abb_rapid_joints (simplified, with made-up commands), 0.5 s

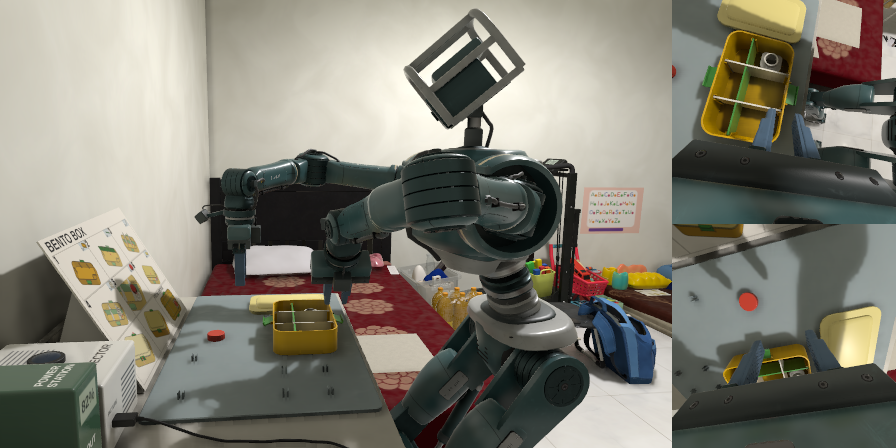R joints 97 19 -98 77 -82 86 -123, 524 -69 128, 0 -1 -100, 2 -100 1, 59. L joints 106 51 -115 133 -83 38 -15, 326 55 113, 1 -59 -81, -100 0 -1, 24. Torso joints 304. Base. Camera 451 1020 422, -13 -98 -16, -99 12 1
T_ROB_R: MoveAbsJ [97.5,18.9,-98.2,77.5,-82.1,86.3,-123.1], v10, fine, tool0;
T_ROB_R: g_MoveTo 58.5;
T_ROB_L: MoveAbsJ [105.5,50.6,-115.4,132.6,-82.8,38.4,-15.2], v10, fine, tool0;
T_ROB_L: g_MoveTo 24.1;
Set_torso [303.5];
Set_base [0.0,0.0,0.0];

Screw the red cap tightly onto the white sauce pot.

T_ROB_R: MoveAbsJ [92.2,2.5,-101.0,51.9,-82.0,82.7,-132.2], v300, fine, tool0;
T_ROB_L: MoveAbsJ [104.3,50.1,-117.2,132.2,-85.2,36.5,-15.1], v20, fine, tool0;
Set_torso [305.2];
Set_base [-0.1,0.1,0.0];
